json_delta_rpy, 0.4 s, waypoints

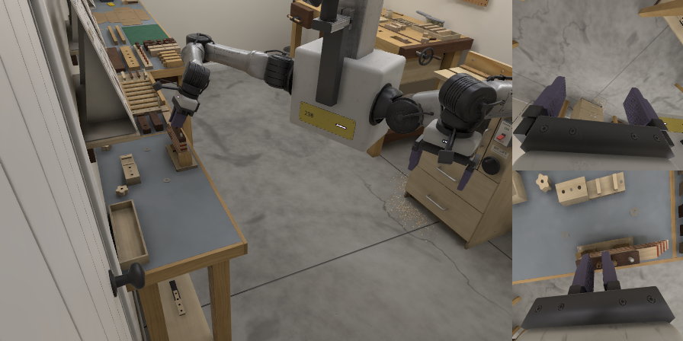R 381 -407 157, 41 -20 -89, -44 -90 0, 17. L 322 410 316, 0 0 -100, 0 -100 0, 94. Base. Camera 1080 531 784, -62 -52 -59, -65 76 2

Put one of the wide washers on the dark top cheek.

{"right": {"position": {"x": 9.9, "y": -34.5, "z": 13.1}, "rotation": {"roll": 3.8, "pitch": 7.2, "yaw": -17.0}, "grip": 0.34}, "left": {"position": {"x": 0.3, "y": -0.2, "z": 0.1}}}
